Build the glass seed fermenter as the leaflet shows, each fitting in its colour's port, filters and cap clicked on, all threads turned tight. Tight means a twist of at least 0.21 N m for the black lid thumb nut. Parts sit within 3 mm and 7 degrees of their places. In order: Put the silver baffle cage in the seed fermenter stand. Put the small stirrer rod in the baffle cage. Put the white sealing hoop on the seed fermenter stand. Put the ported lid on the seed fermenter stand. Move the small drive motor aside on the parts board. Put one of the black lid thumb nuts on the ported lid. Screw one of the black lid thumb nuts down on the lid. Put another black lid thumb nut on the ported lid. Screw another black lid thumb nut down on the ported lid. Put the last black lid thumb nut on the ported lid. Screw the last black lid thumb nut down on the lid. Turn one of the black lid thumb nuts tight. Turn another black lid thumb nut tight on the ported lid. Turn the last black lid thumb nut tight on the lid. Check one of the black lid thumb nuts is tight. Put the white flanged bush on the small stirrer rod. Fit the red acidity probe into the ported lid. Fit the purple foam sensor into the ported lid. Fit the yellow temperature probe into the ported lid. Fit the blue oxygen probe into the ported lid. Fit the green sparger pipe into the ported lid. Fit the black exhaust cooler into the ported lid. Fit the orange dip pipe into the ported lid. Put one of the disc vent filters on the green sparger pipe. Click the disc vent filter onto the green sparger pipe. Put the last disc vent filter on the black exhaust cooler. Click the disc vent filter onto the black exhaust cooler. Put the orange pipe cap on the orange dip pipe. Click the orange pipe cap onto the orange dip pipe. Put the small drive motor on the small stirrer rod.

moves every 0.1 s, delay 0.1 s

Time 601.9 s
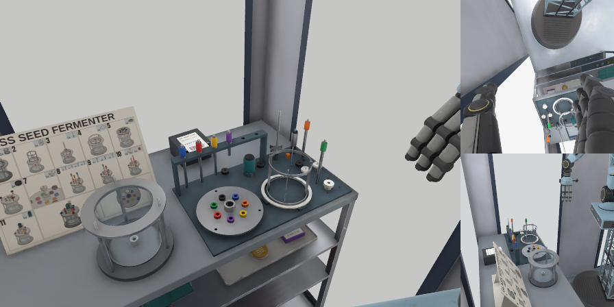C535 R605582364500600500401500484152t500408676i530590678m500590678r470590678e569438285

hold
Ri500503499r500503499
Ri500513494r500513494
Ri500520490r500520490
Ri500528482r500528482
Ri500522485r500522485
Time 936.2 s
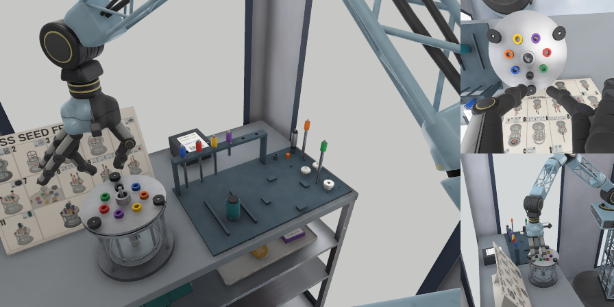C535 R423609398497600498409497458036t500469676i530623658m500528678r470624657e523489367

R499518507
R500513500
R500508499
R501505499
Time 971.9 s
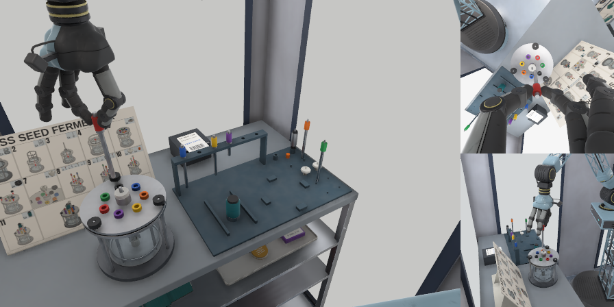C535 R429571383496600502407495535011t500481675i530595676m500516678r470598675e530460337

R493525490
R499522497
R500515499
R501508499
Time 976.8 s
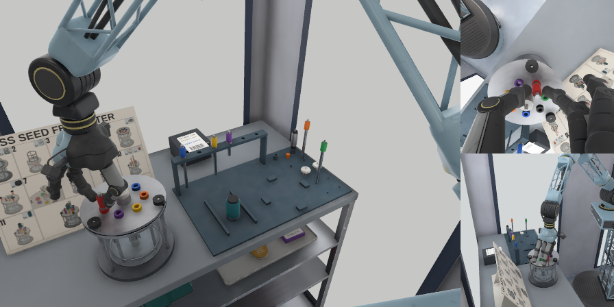C535 R425616377495600501407494535025t500475676i530603672m500523678r470605672e514475349

Ri500516489r500512491
Ri500510492r500511491
Ri500507494r500509493
hold
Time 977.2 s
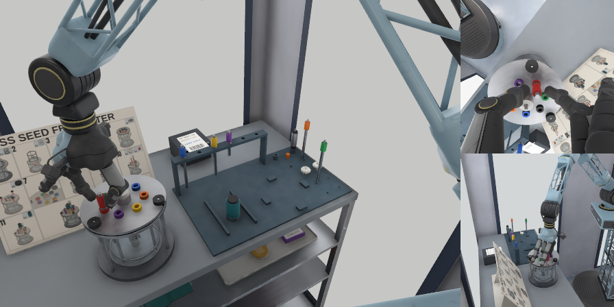C535 R425616377495600501407494535028t500474676i530621660m500525678r470620661e514475349

Ri500503497
Rr500501499
Ri500502498
R502491500t500499500i500504497m500501500
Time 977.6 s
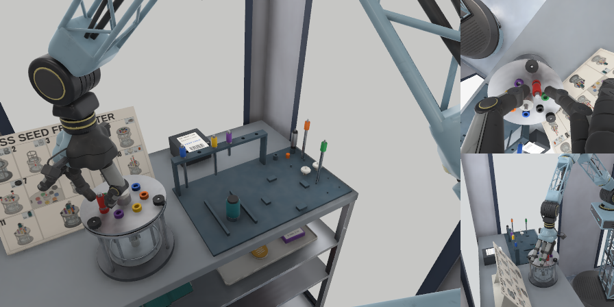C535 R425616377495600501407494535027t500474676i530622660m500524678r470624657e514475349

R504477502
R512471511i500502498
R525479526t500499500
R536490539
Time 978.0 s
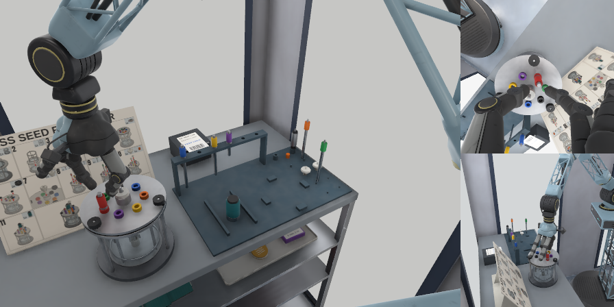C535 R430607381494600502407494535029t500473676i530625657m500525678r470625657e521470347

R540496544
R540497543
R539497543e527502515
R539497544e527503515
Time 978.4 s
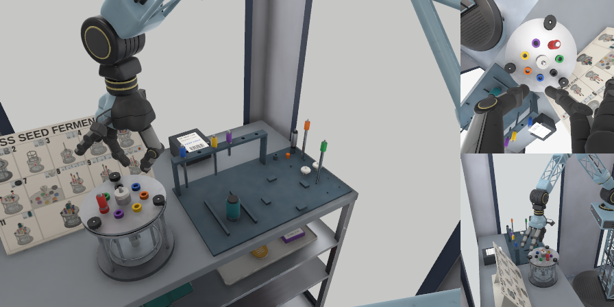C535 R444606397494600501407494535030t500472676i530625657m500525678r470625657e529470351

R540497544e526504514
R540497543e524505513
R539497543e523506512
R539497544e522506512
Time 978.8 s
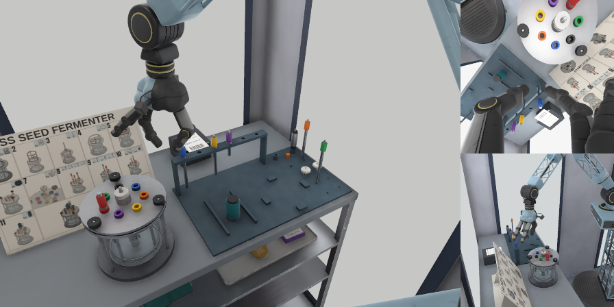C535 R461604417494600501407494535030t500472676i530625657m500525678r470625657e542472359

R539497543e522507513
R539497543e522508513
R539497543e521510513
R539497544e520511513
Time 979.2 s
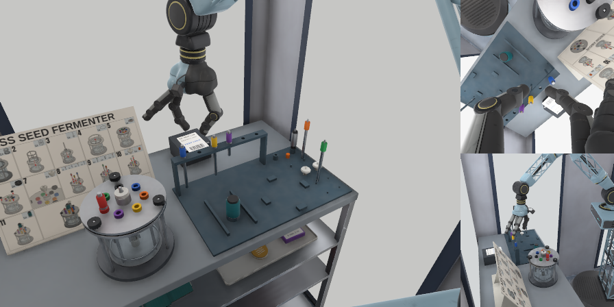C535 R477603435494600501407494535030t500472676i530625657m500525678r470625657e551476364

R539497543e519512513
R539501542e518514514
R537505541e516517516
R528516532e511519517
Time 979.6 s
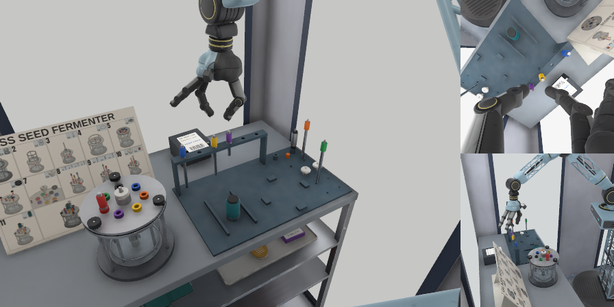C535 R491603450495600501407495535030t500472676i530625657m500525678r470625657e557480369

R515528519e504519515
R504532507e498516512
R499526501501500499500e497512508
R499517500
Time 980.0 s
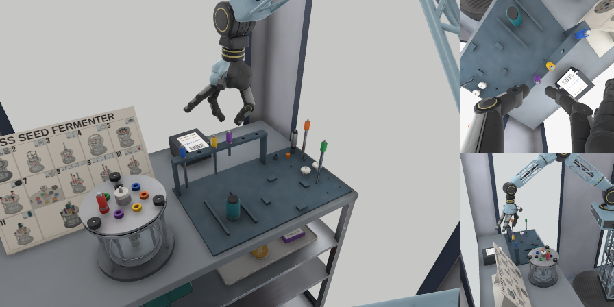C535 R496613458495600501407495535030t500472676i530624657m500525678r470625657e560488375

R499511499
R499506500
R499503500
R500502500
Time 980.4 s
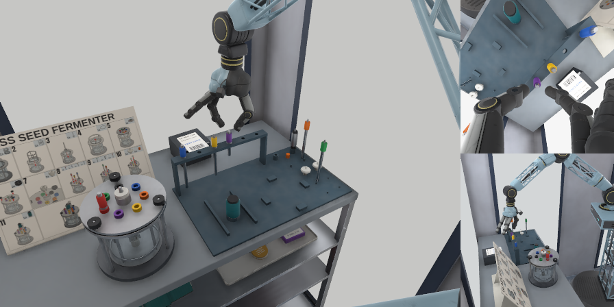C535 R496617458495600501407495535030t500472676i530624657m500525678r470625657e559490377

hold
hold
hold
R500509500
R500517500
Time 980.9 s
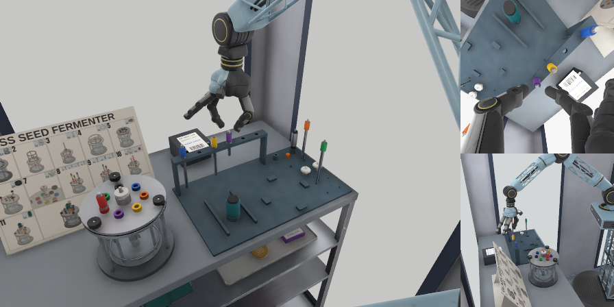C535 R496618458495600502407495535030t500472676i530625657m500525678r470625657e559491377

R500520500
R500515501
R500509500
R500506500
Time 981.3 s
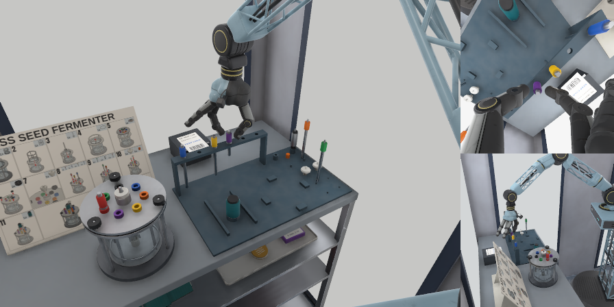C535 R496625458495600502407495535030t500472676i530625657m500525678r470625657e558494379

R500504500
R500503500
hold
hold
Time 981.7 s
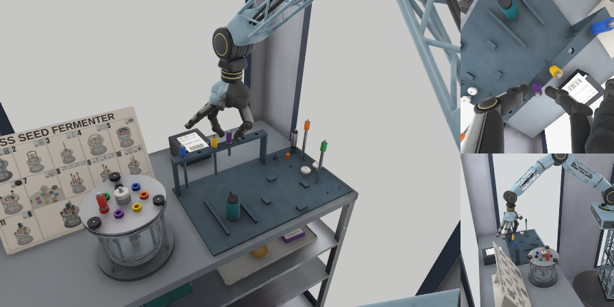C535 R496626458495600502407495535030t500472676i530625657m500525678r470625657e558495380

hold
Rt500503500m500496500
Rt500505500m500494500
hold
Rt500504500m500494500
Rt500504500m500494500
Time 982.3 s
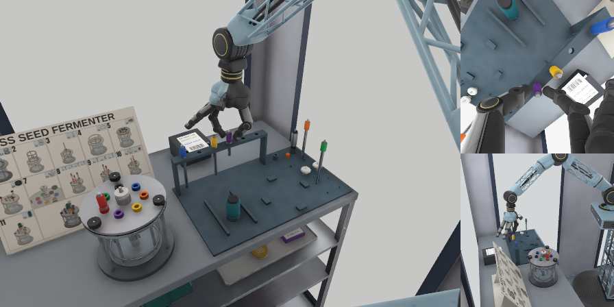C535 R496626458495600502407495535020t500476676i530625657m500520678r470625657e558495380

Rt500504500m500494500
Rt500504500m500494499
Rt500502499m500495498r500499501
Rt500507497i500495504m500487494r500495504
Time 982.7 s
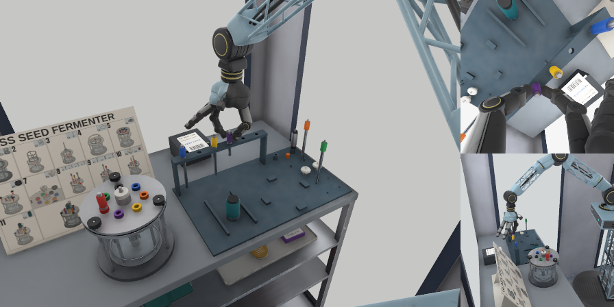C535 R496626458495600502407495535014t500479676i530625657m500516679r470625657e558495380

Rt500512495i500493506m500480491r500493506
R500494500t500514494i500493506m500479490r500493506
R500483500i500492506m500479491r500492506
R500469500i500492506r500492506
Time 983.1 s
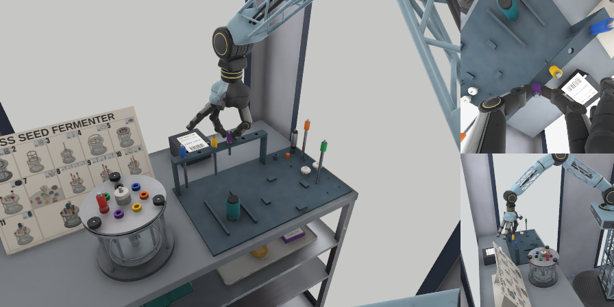C535 R496624458495600502407495535011t500480675i530617663m500515678r470617663e558494379

R500459500t500513495i500492506r500492506
R499452499i500492505r500492505
R497448496500499500500i500492505r500492505
R490455486500497500500i500492505r500492505
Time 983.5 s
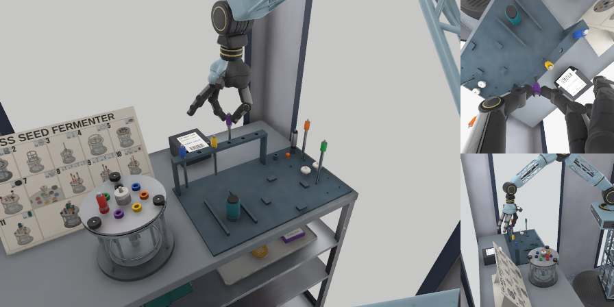C535 R495606457495600502406495535011t500480675i530607670m500515678r470607670e559485373

R478471470500493500500i500492505r500492504
R468487458499490500500e494482484
R465494453499489500500e492484486
R466496453499489500500i500499500r500495502e490485486
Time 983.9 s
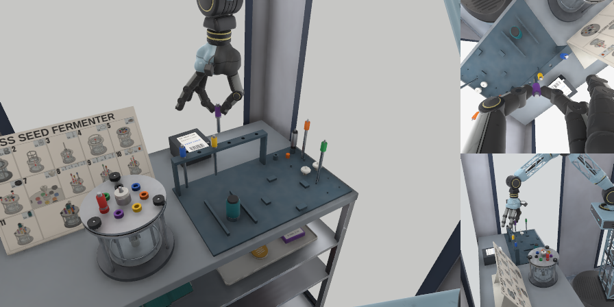C535 R486598445495600501403495525011t500480675i530600675m500515678r470599674e558478367

R466497453500489500500e488486485
R464497452500489500500e488488486
R465497452500489500500i500497501r500498501
R466497452499488500500
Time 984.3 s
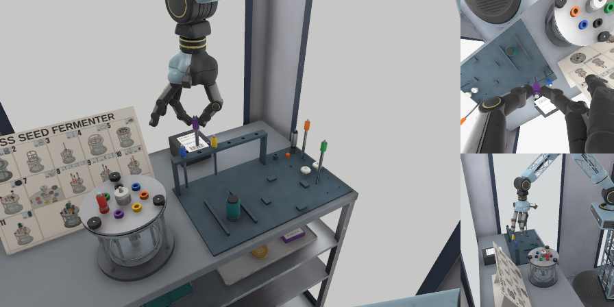C535 R471596423495600501400495508011t500480675i530599675m500515678r470595676e552471359

R466497453499488500500
R465497453499489500500i500497501
R465496453500489500500
R465496452500489500500
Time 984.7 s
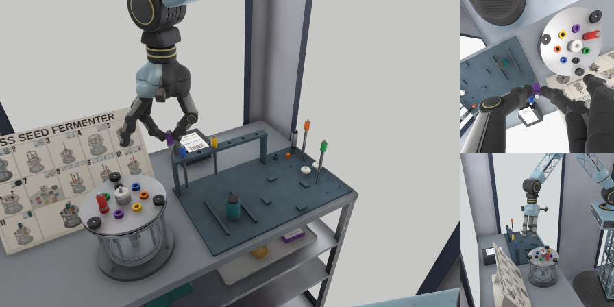C535 R459595406495600500400495494011t500480675i530595676m500515678r470595676e547468355

R465496453499489500500
R466497454499489500500
R466497454499489500500
R469498456500490500500
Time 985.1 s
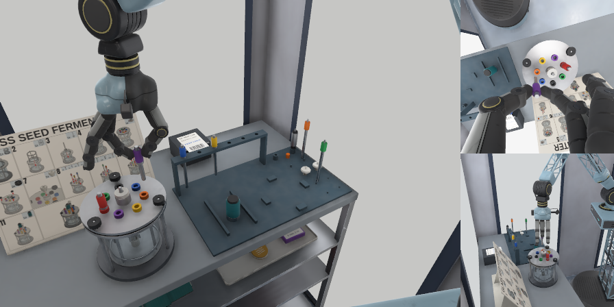C535 R443594385496600499403496476011t500480675i530594676m500515678r470595676e538466350

R474500463500491500500
R482505474500494501500
R490511487499497501500e494507506
R497513495
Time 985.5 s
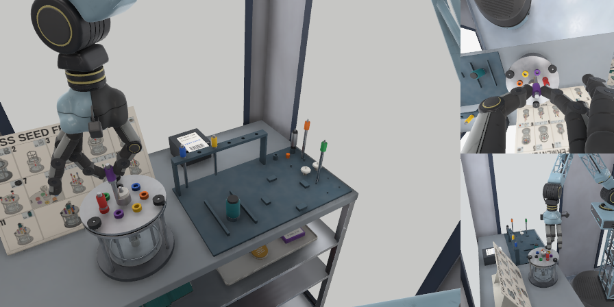C535 R435595373496600499405496468011t500480675i530594676m500515678r470595676e533466348

R500510500
R500506500
R500504500
hold
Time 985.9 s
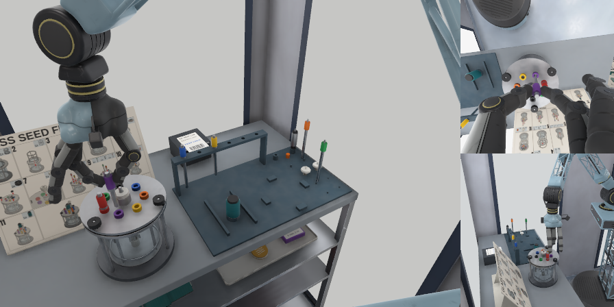C535 R434599373495600498406495467011t500480675i530594676m500515678r470595676e532468350

hold
hold
hold
hold
R500504500499500500500
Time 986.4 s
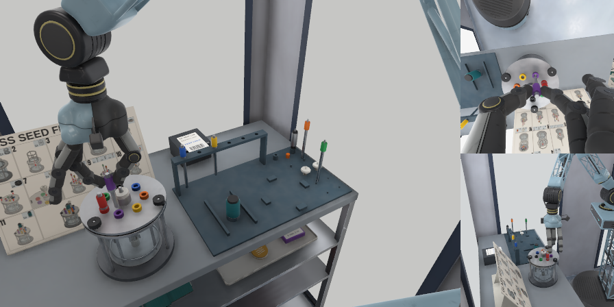C535 R434600373495600498406495467011t500480675i530594676m500515678r470595676e532468350

R500508500
R500510500499500500500
R500508500
R500506499
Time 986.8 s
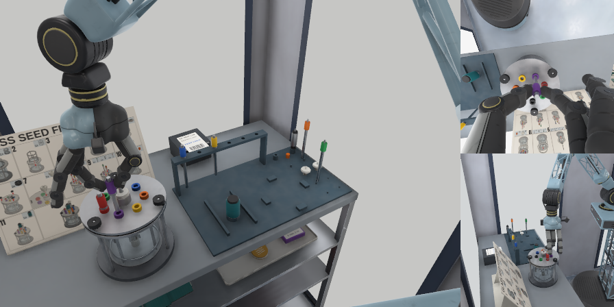C535 R434603373495600497406495467011t500480675i530594676m500515678r470595676e531470352

R500505500
R500504500
hold
R501501500
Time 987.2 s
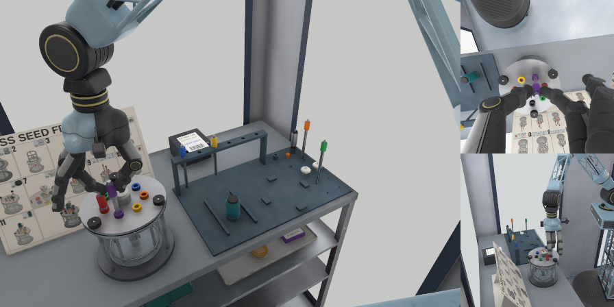C535 R434605373495600497406495467011t500480675i530594676m500515678r470595676e530471352

hold
hold
hold
R500507500
R500514500
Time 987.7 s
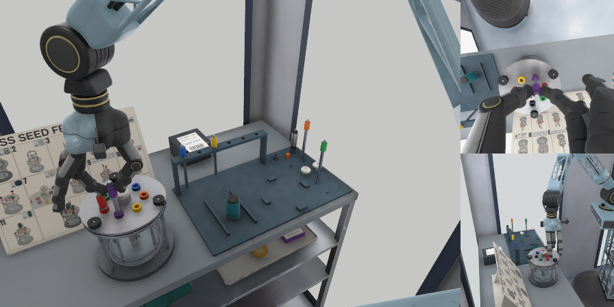C535 R434605373495600497406494467011t500480675i530594676m500515678r470595676e530471352

R500519500
R500518499
R501515499
R501511500
